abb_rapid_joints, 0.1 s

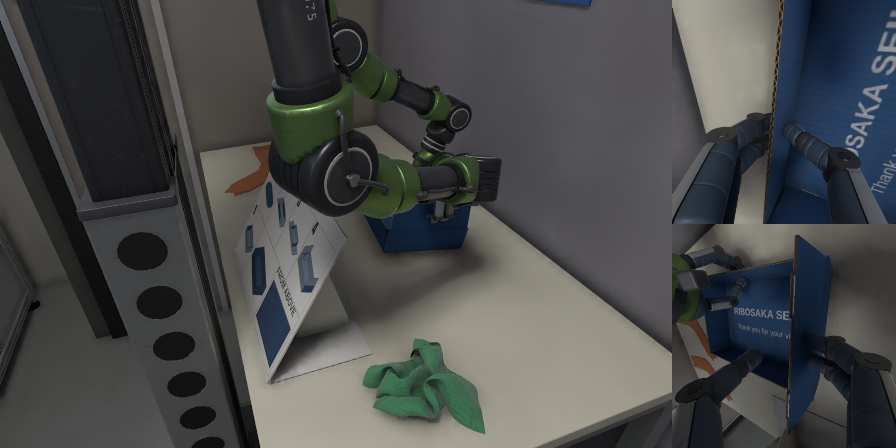R joints -21 1 75 79 -62 79, 437 88 137, 7 54 -84, -2 -84 -55, 44, tips 0 -31 145, 12 30 146, -12 31 147. L joints 3 26 38 -3 -92 -7, 543 246 43, 21 -3 -98, -98 8 -21, 0, tips 0 6 145, 12 -9 146, -12 -8 147. Torso joints 842. Base. Camera 0 -667 625, 23 81 -53, 95 -30 -4
T_ROB_R: MoveAbsJ [-20.8,0.6,74.5,78.6,-62.4,78.7], vmax, fine, tool0;
T_ROB_R: g_MoveTo 44.4;
T_ROB_R: Set_thumb [0.0,-31.2,145.0];
T_ROB_R: Set_index [11.5,30.0,146.3];
T_ROB_R: Set_middle [-11.5,30.5,146.5];
T_ROB_L: MoveAbsJ [3.1,25.6,38.2,-2.9,-91.6,-7.3], vmax, fine, tool0;
T_ROB_L: g_MoveTo 0.0;
T_ROB_L: Set_thumb [0.0,6.2,145.1];
T_ROB_L: Set_index [11.5,-8.6,146.0];
T_ROB_L: Set_middle [-11.5,-8.4,146.8];
Set_torso [842.0];
Set_base [0.0,0.0,0.0];

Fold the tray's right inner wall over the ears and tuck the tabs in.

T_ROB_R: MoveAbsJ [-22.0,0.2,74.3,79.2,-60.4,78.5], vmax, fine, tool0;
T_ROB_R: g_MoveTo 44.0;
T_ROB_R: Set_thumb [0.0,-31.5,145.0];
T_ROB_R: Set_index [11.5,28.4,146.2];
T_ROB_R: Set_middle [-11.5,30.9,146.4];
T_ROB_L: MoveAbsJ [3.3,24.9,38.4,-2.9,-91.3,-7.4], vmax, fine, tool0;
T_ROB_L: Set_thumb [0.0,-5.8,140.9];
T_ROB_L: Set_index [11.5,6.3,138.6];
T_ROB_L: Set_middle [-11.5,9.8,137.7];
Set_base [0.0,-0.1,0.0];
